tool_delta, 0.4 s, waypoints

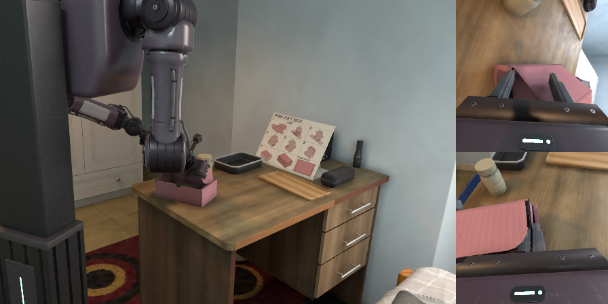R -70 498 1340, 35 61 71, 88 4 -47, 2. L -189 498 1468, 73 68 3, 64 -67 -38, 62. Base. Camera 610, 1 29 96, 100 -4 0

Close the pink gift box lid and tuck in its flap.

R499500501501499499512 L495491511500500500500 B500500500
